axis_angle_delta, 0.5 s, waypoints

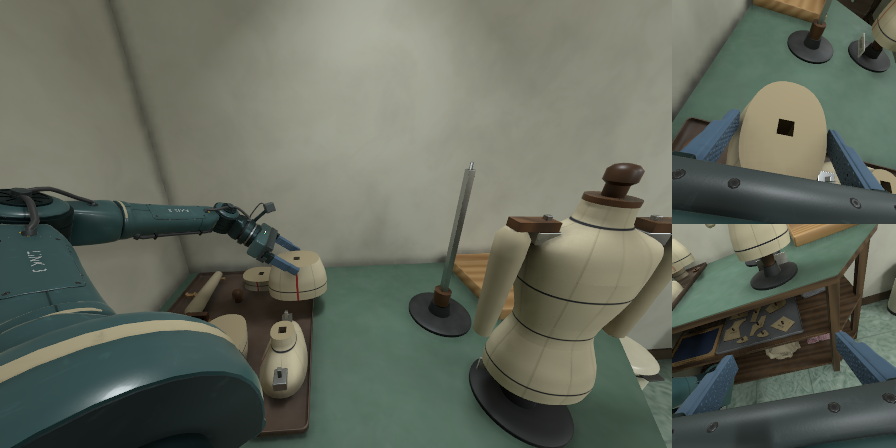R 320 -315 808, 57 71 -42, 75 -66 -9, 110. L 410 521 895, 61 -50 -62, -63 -78 0, 95. Base. Head 44 23. Camera 97 64 1229, 67 64 -39, 69 -72 0

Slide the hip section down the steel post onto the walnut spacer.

right position: 0.0 0.0 0.0
left position: 0.0 0.0 0.1; rotation: -0.50 -0.85 0.14 0.2; gripper: 8.5
base: 0.1 0.2 -4.5
